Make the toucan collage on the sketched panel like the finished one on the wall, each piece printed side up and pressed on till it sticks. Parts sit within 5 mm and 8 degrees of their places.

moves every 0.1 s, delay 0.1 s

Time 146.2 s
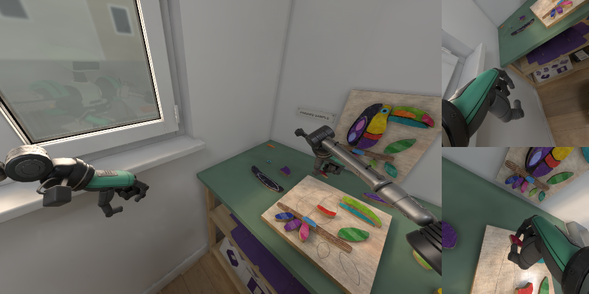C529 R605600371500600500596500529007t518532606i518562608m506545564r490542557l479541552e593563282 L437584323500600500432500426017t517475606i517431608m506457574r490460566l479461560e373539232

B508538424
B508535429
B507531436
B506527445
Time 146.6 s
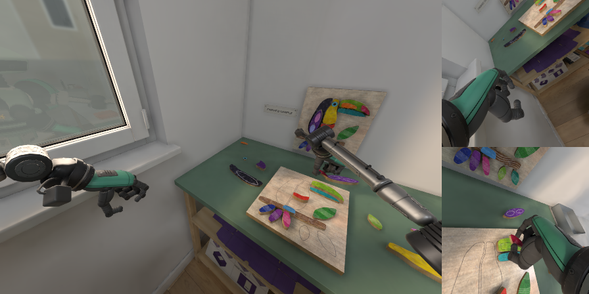C529 R605600371500600500596500529007t518532606i518562608m506545564r490542557l479541552e594563281 L437584323500600500432500426017t517475606i517431608m506457574r490460566l479461560e373539233

B504522455
B503517466
Rt499502499i501495498 B502511478
hold
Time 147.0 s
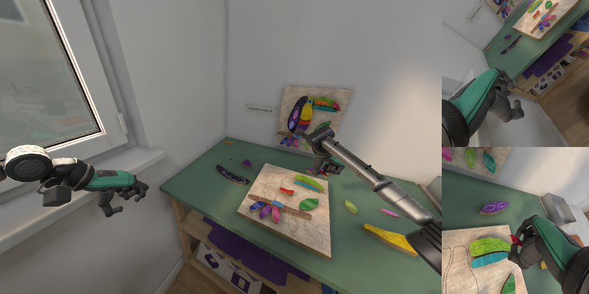C529 R605600371500600500596500529007t518532606i518562608m506545564r490542557l479541552e594563280 L437585323500600500432500426017t517475606i517431608m506457574r490460566l479461560e372539235

hold
hold
hold
hold
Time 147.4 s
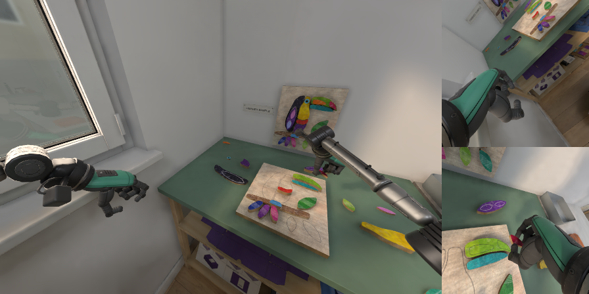C529 R605600371500600500596500529007t517532606i518562608m506545564r490542557l479541552e593563279 L437584323500600500432500426017t517475606i517431608m506457574r490460566l479461560e371539237

R499499500
hold
hold
hold
R499509501
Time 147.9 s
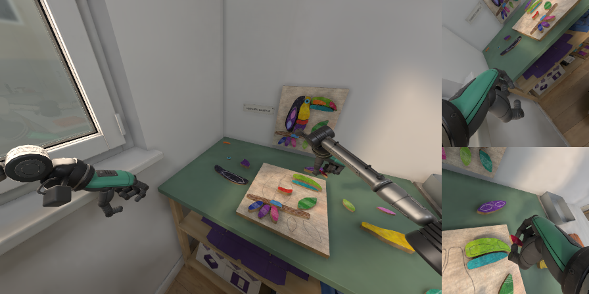C529 R605600371500600500596500529007t517532606i518562608m506545564r490542557l479541552e593563279 L437584323500600500432500426017t517475606i517431608m506457574r490460566l479461560e372539236

R498518502500499500500
R498524503
R499524503501499500500
R499522501
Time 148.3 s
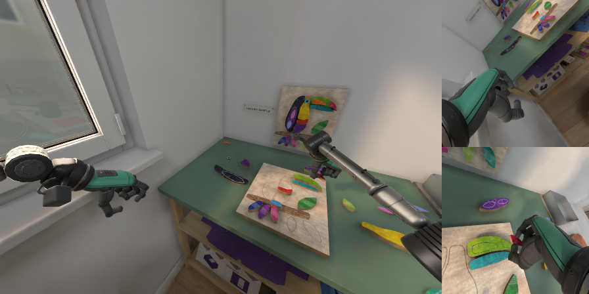C529 R604606372500600499595500530007t517532606i518562608m506545564r490542557l479541552e592565280 L437584323500600500432500426017t517475606i517431608m506457574r490460566l479461560e372539236

R499517500
R500512500
R500509499
hold
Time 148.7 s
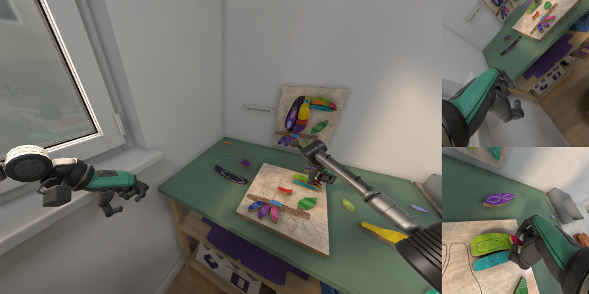C529 R604614372500600500595500531007t517532606i518562608m506545564r490542557l479541552e591567279 L437584323500600500432500426017t517475606i517431608m506457574r490460566l479461560e372539237

hold
Rt500501500i500496499
Ri500499500
Rt500499500i500501500
Ri500501500
Rt500497501i500502500
Rt500497501i500502500
Rt500496501i500503499
Ri500502500
Rt500497500
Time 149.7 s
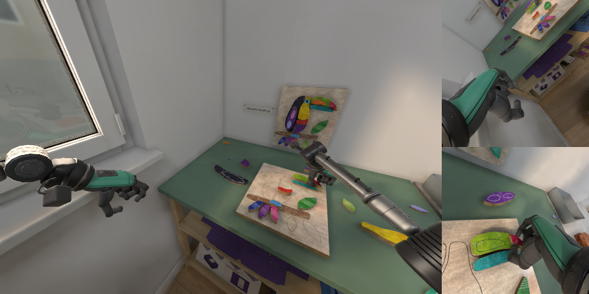C529 R604615372500600500595500531012t517529606i518566607m506545564r490542557l479541552e591568279 L437584323500600500432500426017t517475606i517431608m506457574r490460566l479461560e372539237

Rt500497500
R500499500
R500491500
R499484499
R492488496t500501501m500499504r500500502l500499502
R485498493t500502500m500499507r500500504
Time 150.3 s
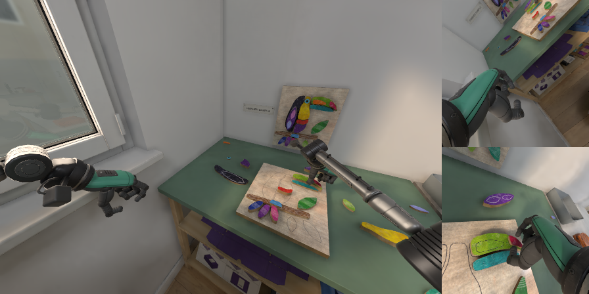C529 R604612372500600500595500531015t517525606i518566608m506545564r490542557l479541552e591567279 L437584323500600500432500426017t517475606i517431608m506457574r490460566l479461560e372539236

R488505495m500499507r500500504l500499505
R495505499t500501500m500500505r500498506
R499505500m500500503r500498504l501499504
R500504500m500500502r500499503
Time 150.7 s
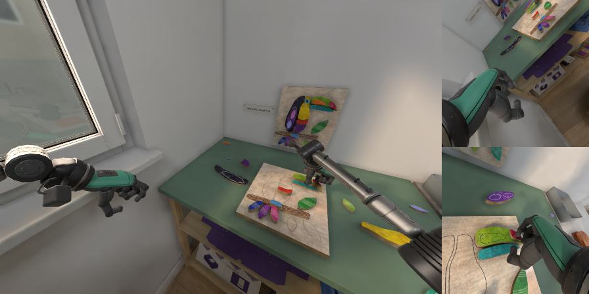C529 R599612370500600500595500531013t517527606i518566608m506543572r490542562l478540557e591569278 L437584323500600500432500426017t517475606i517431608m506457574r490460566l479461560e372539237

R500504500
R500504500i499501501r500500501l500500501
hold
R500504499
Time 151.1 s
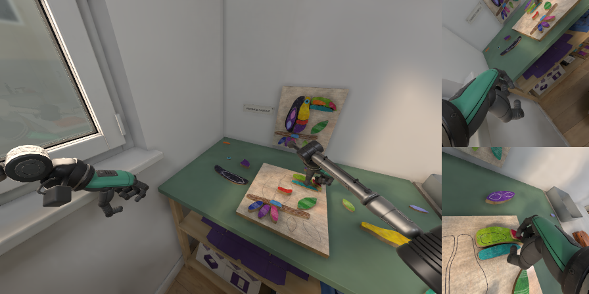C529 R600613371500600501595499531013t517527606i518566607m506543574r490540566l478539559e591569278 L437584323500600500432500426017t517475606i517431608m506457574r490460566l479461560e372539237

R500504499
hold
R500503499t500497500i499505502
R500497499t499493501i498509502
R502491498i498510502
R512489491500505501500t499496500i498509502
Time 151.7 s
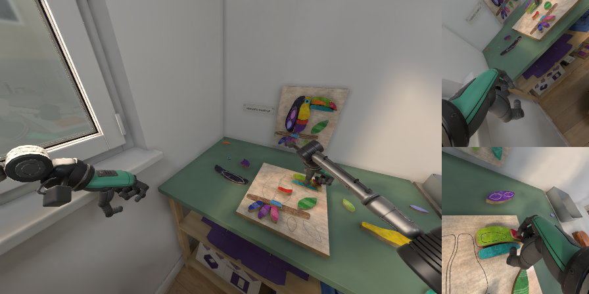C529 R599612370500600500595500531020t517523607i517572608m506543574r490540566l478539559e591569278 L437585323500600500432500426017t517475606i517431608m506457574r490460566l479461560e372539237

R523492482500510500500t500499499i500501499e516497491
R534500472499517500500i500497499e519499486
R539507467499521500500
R540510467500522500500i500498500
